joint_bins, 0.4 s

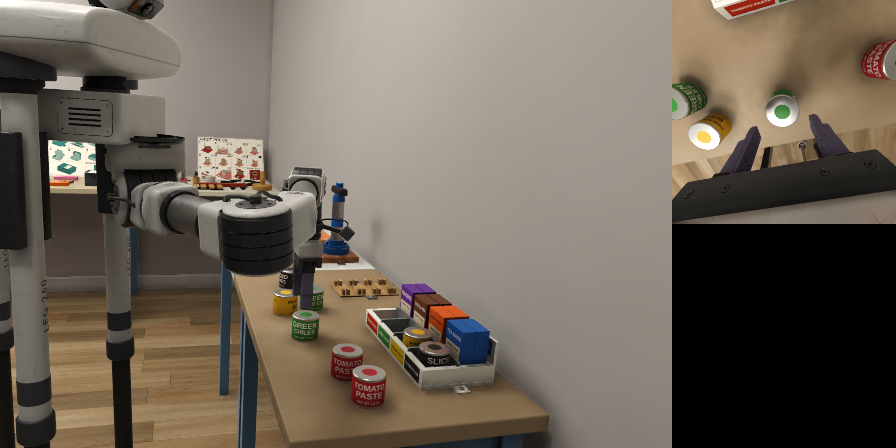R joints 52 90 -84 143 -86 93 -107, 516 100 90, 0 0 -100, 32 -95 0, 68. Torso joints 607. Base. Camera 621 -958 452, -4 98 -20, 100 6 6

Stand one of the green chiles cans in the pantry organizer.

125 125 119 123 118 125 125 158 128 128 128 128
